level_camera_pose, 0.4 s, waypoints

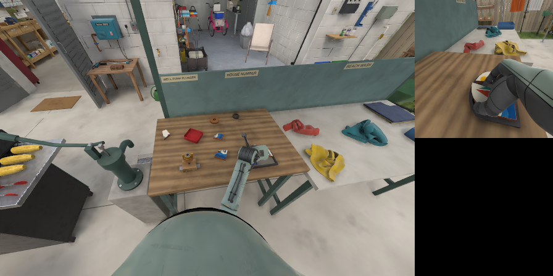R 284 687 517, -7 80 60, 100 3 7, 32, tips 19 20 149, 20 89 150, 8 54 76, -14 52 68. Base. Camera 739, 0 74 67, 100 0 0
R571672379493580560600503507032t500500500i500500500m500500500r500500500 B500500500

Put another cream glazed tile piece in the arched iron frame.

R571674379493580559600505506017t502516498i502485497m500499501
